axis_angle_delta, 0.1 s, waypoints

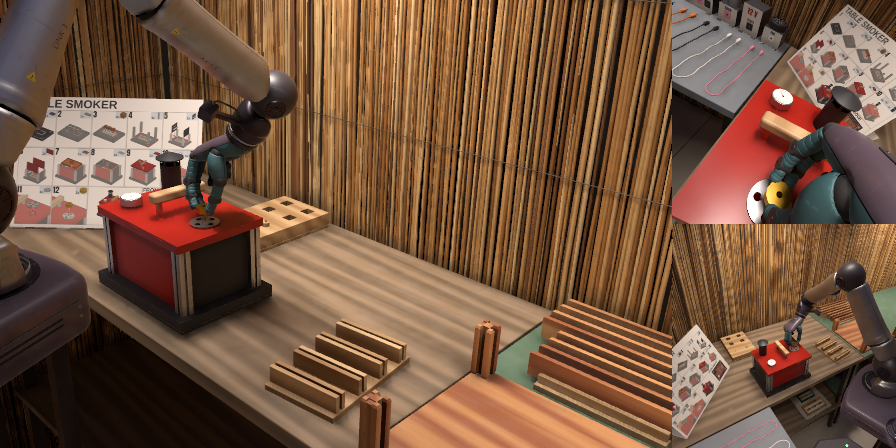R 494 -27 200, -22 7 -97, 33 94 0, 19, tips 15 27 124, 24 60 125, 6 62 125, -10 42 56, -22 42 51. Base. Camera -473 -705 654, 84 37 -39, 41 -91 2

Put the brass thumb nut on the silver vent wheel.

position: 0.0 0.0 -1.0; rotation: 0.72 0.70 0.05 0.4; gripper: 0.5; thumb: 0.1 1.3 -0.4; index: -0.1 -0.7 -0.2; middle: 0.0 -0.7 -0.3; ring: 0.0 0.0 0.0; little: 0.1 -0.2 0.1
base: 0.0 0.0 0.0
